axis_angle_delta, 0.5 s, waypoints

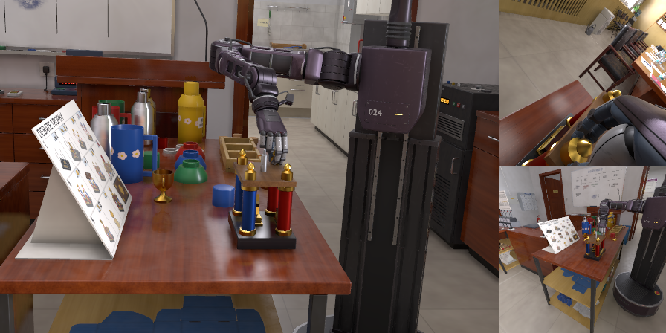R 427 -209 927, -1 -1 -100, 77 64 -1, 16, tips 10 24 104, 20 53 104, 5 52 104, -8 34 52, -17 33 47. Base. Camera 1763 229 1245, -91 -34 -23, -36 93 5

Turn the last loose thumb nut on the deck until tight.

position: 0.0 0.1 0.2; rotation: 0.00 -0.01 -1.00 52.1; gripper: 0.1; thumb: 0.4 1.0 -0.3; index: -0.1 -0.3 -0.1; middle: 0.0 -0.3 -0.1; ring: 0.0 0.0 -0.2; little: 0.0 0.0 -0.2
base: 0.0 0.0 0.0
